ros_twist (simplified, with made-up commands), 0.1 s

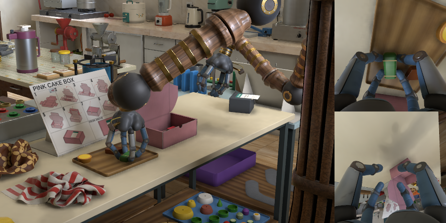R 635 -271 166, 15 44 -88, -9 90 43, 65, tips 0 -42 179, 42 0 179, 0 43 179, -42 0 179. L 602 285 25, 0 0 -100, 51 86 0, 52, tips 0 36 178, 37 -2 178, 1 -36 178, -36 1 178. Base. Camera -674 1507 734, 63 -72 -29, -75 -66 0

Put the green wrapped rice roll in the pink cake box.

right_twist: {linear: {x: 0.000, y: 0.000, z: 0.000}, angular: {x: 0.00, y: 0.00, z: 0.00}}
right_gripper: {position: 0.066}
right_thumb: {thumb_x: 0.000, thumb_y: 0.000, thumb_z: 0.000}
right_index: {index_x: 0.000, index_y: 0.000, index_z: 0.000}
right_middle: {middle_x: 0.000, middle_y: 0.000, middle_z: 0.000}
right_ring: {ring_x: 0.000, ring_y: 0.000, ring_z: 0.000}
left_twist: {linear: {x: 0.001, y: -0.001, z: 0.059}, angular: {x: 0.00, y: 0.00, z: 0.00}}
left_gripper: {position: 0.038}
left_thumb: {thumb_x: 0.000, thumb_y: 0.000, thumb_z: 0.000}
left_index: {index_x: 0.000, index_y: 0.000, index_z: 0.000}
left_middle: {middle_x: -0.010, middle_y: -0.003, middle_z: 0.006}
left_ring: {ring_x: 0.000, ring_y: 0.000, ring_z: 0.000}
cmd_vel: {linear: {x: 0.000, y: 0.000}, angular: {z: 0.00}}
